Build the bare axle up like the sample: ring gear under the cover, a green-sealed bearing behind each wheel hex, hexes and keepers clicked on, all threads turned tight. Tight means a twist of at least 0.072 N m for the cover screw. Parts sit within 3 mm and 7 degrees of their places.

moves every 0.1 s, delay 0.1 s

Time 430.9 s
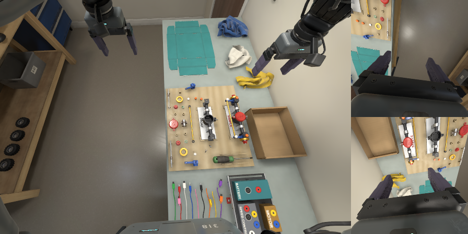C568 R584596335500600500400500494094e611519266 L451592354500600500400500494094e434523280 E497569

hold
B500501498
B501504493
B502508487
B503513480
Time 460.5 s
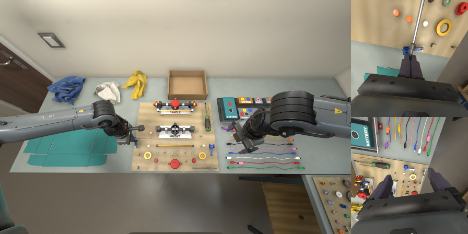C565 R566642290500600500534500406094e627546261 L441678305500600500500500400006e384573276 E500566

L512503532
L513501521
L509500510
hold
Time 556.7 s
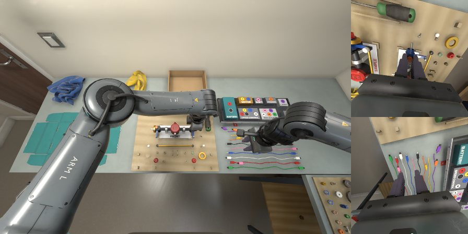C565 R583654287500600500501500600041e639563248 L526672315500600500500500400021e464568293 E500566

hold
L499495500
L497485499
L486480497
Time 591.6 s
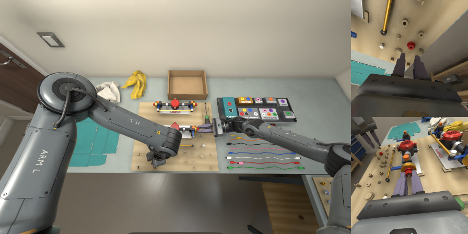C565 R533679315407536500500500600016e624598263 L472679274468594489532500405023e439568296 E500566

L499504499500495500500
L499504499500495500500
L499504499500494500500
L499504500500494500500
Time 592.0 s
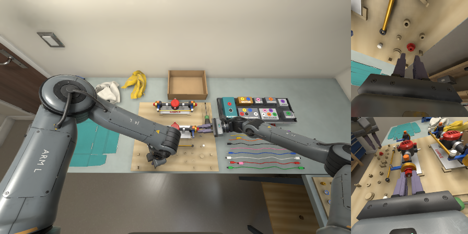C565 R533679315407536500500500600016e624598263 L472681273469594486540500408023e438570296 E500566

L499505500500495500500
L499507500500495500500
L499510499500494500500
L499513499
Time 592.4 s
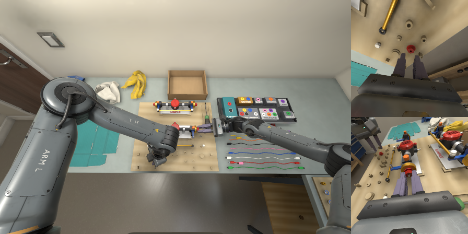C565 R533679315407536500500500600016e624598263 L471684273470594484547500412023e437573296 E500566

L500515500
L500510500500499500500
hold
hold
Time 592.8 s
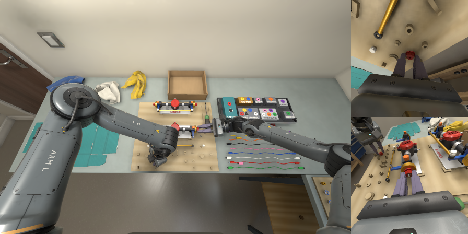C565 R533679315407536500500500600016e624598263 L472689273471594483550500413023e437576296 E500566

hold
L499500500500501500477
hold
hold
hold
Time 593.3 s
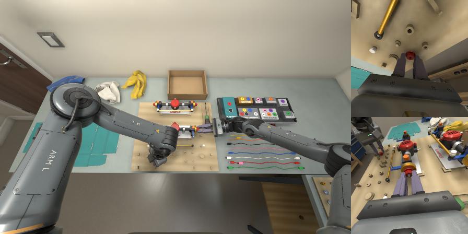C565 R533679315407536500500500600016e624598263 L472689273471594483549500413023e437576296 E500566

hold
hold
L499495500
L499488500
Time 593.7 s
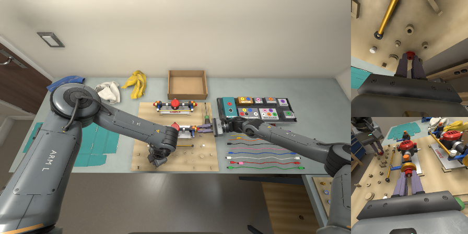C565 R533679315407536500500500600016e624598263 L472688273471594483549500413016e437575296 E500566

L497483505503502494500
L495482513507505486500
L492484520510507480500
L490487525511508476500e426483481
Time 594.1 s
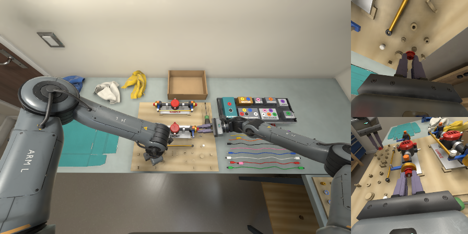C565 R533679315407536500500500600016e624598263 L470680278488599494543499410016e421567294 E500566

L488491526511509473500e414492468
L488495527510509472500e414502457
L488497528509509472500e420512447
Re499501501 L488498529509510472500e429526440
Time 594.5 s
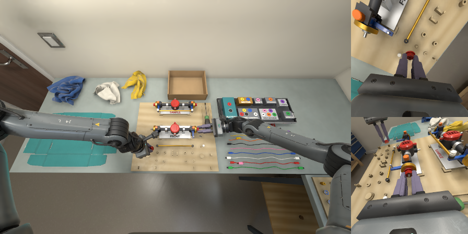C565 R533680315407536500500500600016e624598263 L466678289524597506532498405016e393566283 E500566

L488500528508509472500e444533440
L487502528507509471500e464533451
L488503528506509471500e482526470
L488503529505509471500e496521489
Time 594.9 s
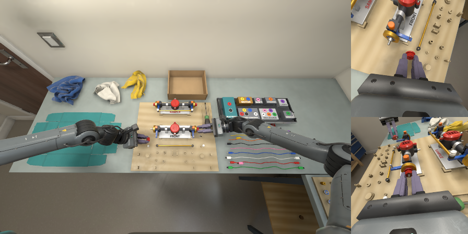C565 R533680315407536500500500600016e624598263 L460678303567573510516499401016e368580257 E500566

L492503528503509471500e508525505
L498503527502509472500e517531514
L504504521502508478500
L511503511501505486500
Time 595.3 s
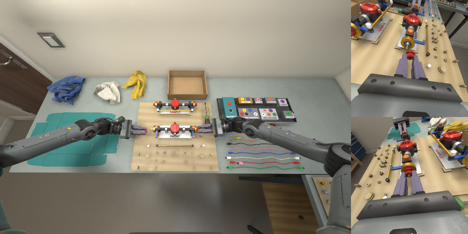C565 R533680315407536500500500600016e624598263 L459679314590544502503500400016e372589259 E500566

L511501504500502492500
L505500501
hold
hold
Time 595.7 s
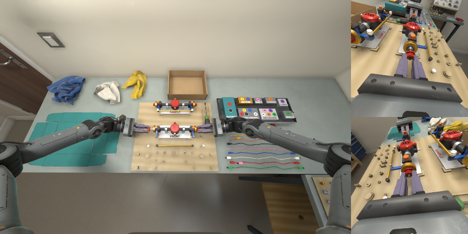C565 R533680315407536500500500600016e624598263 L462680316594534500500500400016e377596262 E500566

hold
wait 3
L503500501500500501500
L506501501500500502500
L508501500
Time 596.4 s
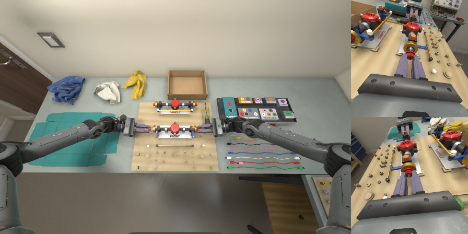C565 R533680315407536500500500600016e624598263 L464680316594535500500500400016e377596263 E500566

L508500500
L508500500
L507500500
hold
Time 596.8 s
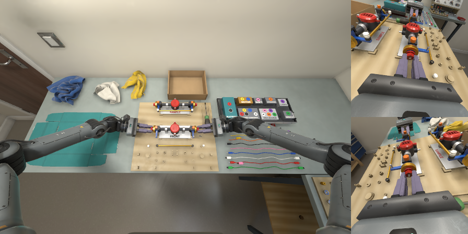C565 R533680315407536500500500600016e624598263 L467680316593536500500500400016e378596264 E500566

hold
R493500499 L506500500
R489500499 L510500500
R485500499 L514499500
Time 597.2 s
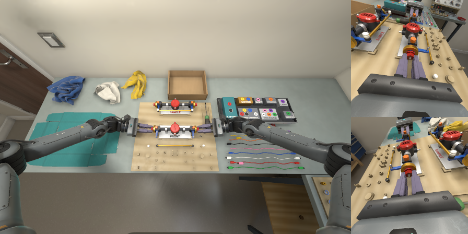C565 R533680315407536500500500600016e624598263 L467680316593536500500500400016e378597264 E500566

R481500499 L518499500
R478500499 L522499500
R477500499 L523499499
R482499499 L518499500
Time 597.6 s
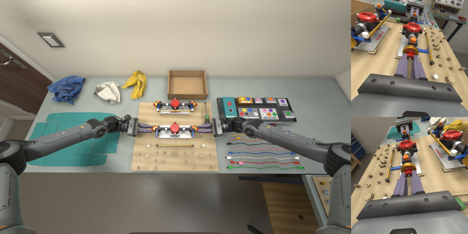C566 R532680316407536500500500600016e624598263 L468680316593537500500500400016e378596264 E500566

R488499499 L511499500
R495499499 L504499500
R501499499 L498499500
R505500499 L494499500
R508500500 L492500500
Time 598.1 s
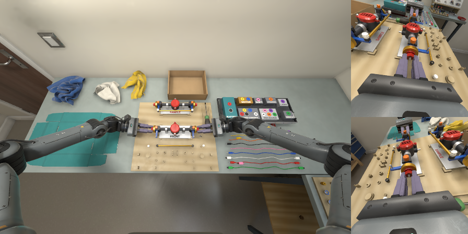C565 R533680315407536500500500600016e624598263 L467680316593536500500500400016e378596264 E500566

R506500500 L494500500
L494500500
hold
hold
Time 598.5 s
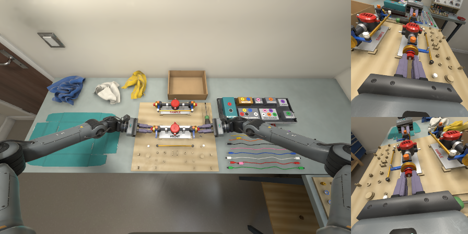C565 R533680315407536500500500600016e624598263 L467680316593536500500500400016e378596264 E500566

R503500500 L496500501
R500500500 L499500501
R498500500 L501500500
R497500500 L503500500
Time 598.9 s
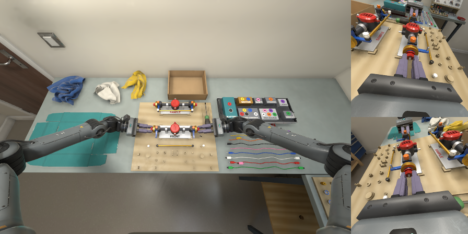C565 R533680315407536500500500600016e624598263 L467680316593536500500500400016e378596264 E500566

R497500500
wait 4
L501500500
hold
hold
R499500500500500500510 L501500500500500500510
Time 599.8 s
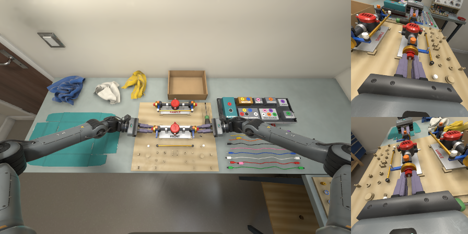C565 R532680315407536500500500600016e624598263 L468680316593536500500500400016e378597264 E500566

R499500500500500500509 L501500500500500500509
hold
hold
hold
hold
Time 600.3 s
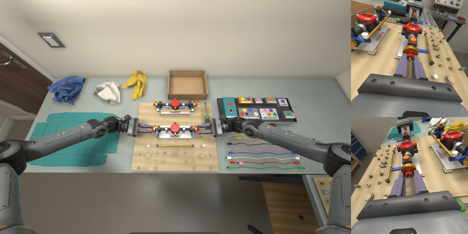C565 R532680315407536500500500600025e624598263 L468680316593536500500500400025e378597264 E500566

R505497500 L496497500
R513493500 L488493500
R516492501499504497500 L480489498500500504500
R512495502499510491500 L474486495500500511500
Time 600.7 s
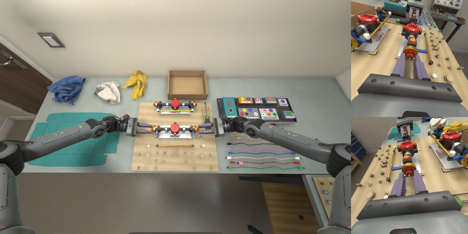C565 R536678315407536501501500600025e627595261 L464678316593537500500500400025e375593262 E500566

R507499502498515485500 L469484490500500519500
R505501503496520481500 L465481484500500526500
R505502503495523480500 L463479479500500530500
R505502502494524481500 L462479476500501531500e483469476
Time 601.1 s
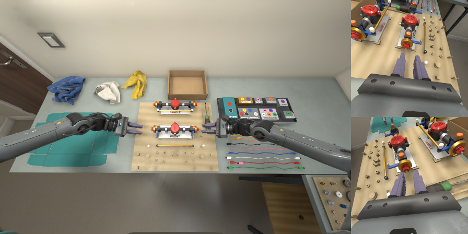C565 R539677316418555518522502597025e632590256 L452671311580559500500500400025e368579257 E500566

R505502502492525482500 L462478475499501531500
R505502501490525482500e494492513 L462478475499500531500
R504502500489526484500e489494520 L461479474500500531500
R504502499489527486500e484496525 L460480473500501532500
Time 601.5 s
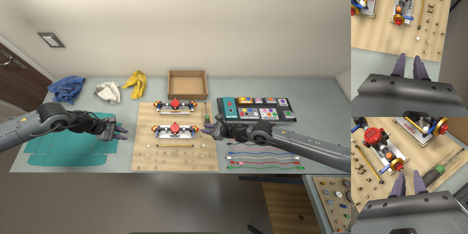C565 R541678317447577535557502582025e633587256 L436662300545589500500500400025e362567247 E500566

R504501498488527488500 L463484475499501529500
R503500499487528491500 L470491481499500523500
R502501499487528492500 L480498487500500515500
R502501497487528493500 L491500494
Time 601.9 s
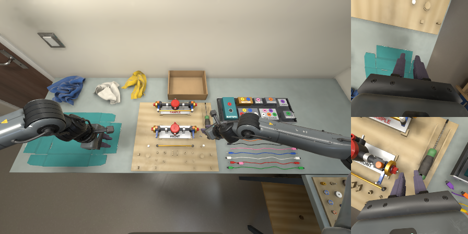C565 R543679316480592534588502547025e621586271 L419655289503600500500500400025e363561247 E500566

R500500496487529495500
R500501496488530497500
R500501496489531499500e477500517
R499501495490531500500e480495515
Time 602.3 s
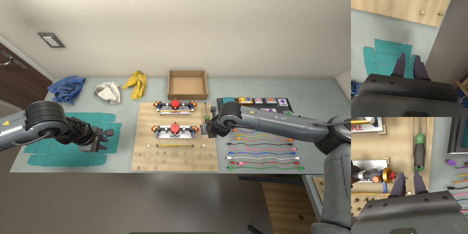C565 R543679314498598521600501503025e609586281 L418655288500600501500501400025e363561248 E500566

R498500495490531501500e481485515
R497500496491531502500e485485512
R497500497493531502500e490488508
R497500496495531503500e495492504
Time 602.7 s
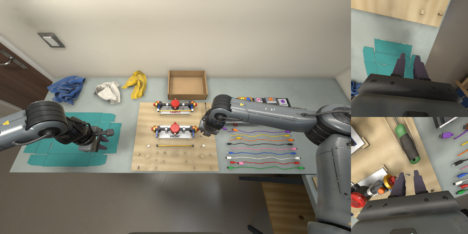C565 R542679312503600507590500457025e603580286 L418655288500600500500500400025e363561248 E500566

R497500497496531503500
R497500498497532503500
R496500498498532503500
R497501497498532502500
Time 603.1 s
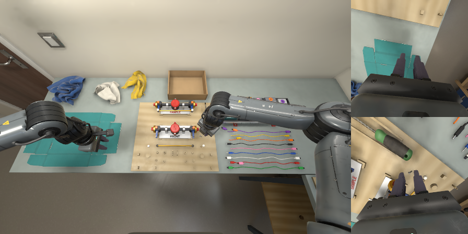C565 R541679311500600501559501419025e603582285 L418655288500600500500500400025e363561248 E500566

R497501498498532502500
R496501498499531502500
R497501499500531501500e501498500
R498502499500532501500e499493502
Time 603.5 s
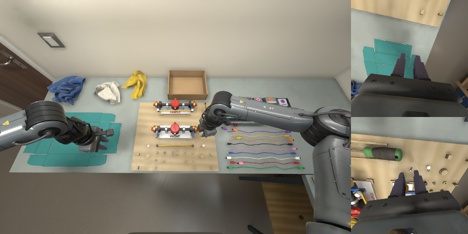C565 R539679310497600499520500402025e604585284 L418655288500600500500500400025e363561248 E500566

R498502499500532501500
R498502498500532500500
R498502499500528500500
R499502500500522500500
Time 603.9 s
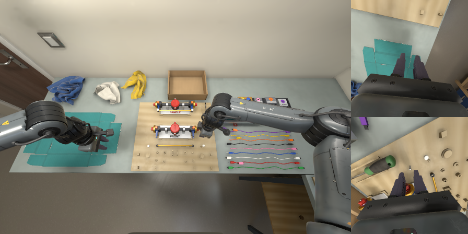C565 R538680310497600501466500406025e604586284 L418655288500600500500500400025e363561247 E500566

R500501500500515500500
hold
hold
R500500500500500500500
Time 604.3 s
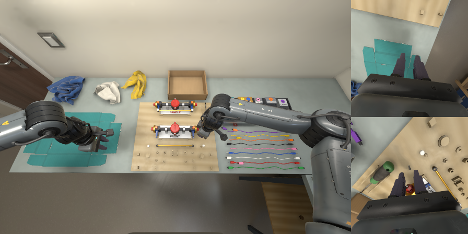C565 R538680310497600502450500414025e604587284 L418655288500600500500500400025e363561248 E500566

hold
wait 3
R500503500500498500495
R500506500500495500500
R499507499500494500500
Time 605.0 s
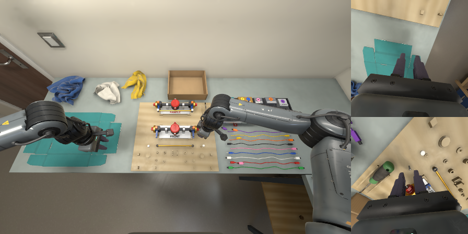C565 R538681310497600502453500412022e604587284 L418655288500600500500500400025e363561247 E500566

R499507499500495500500
R500507500500495500500
R500508500500495500500
R500510500500495500500e498501501
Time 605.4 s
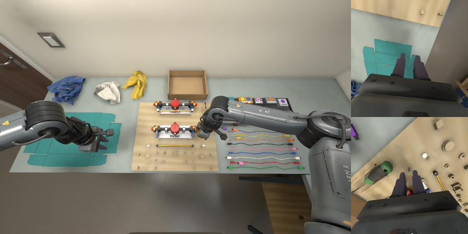C565 R538685309497600501460500408020e603589284 L418655288500600500500500400025e363561247 E500566

R499512500500495500500
R500514500500496500500
R500515500
R500510499
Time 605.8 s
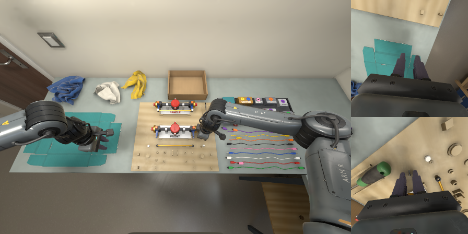C565 R538691309497600501465500406020e602591284 L418655288500600500500500400025e363561248 E500566

hold
hold
hold
R500500500501500500480
hold
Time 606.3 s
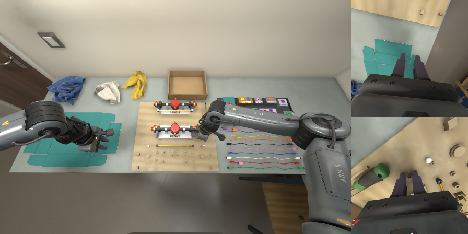C565 R538692309497600502465500406020e602591284 L418655288500600500500500400025e363561247 E500566

hold
hold
hold
hold
R500496500499498500500
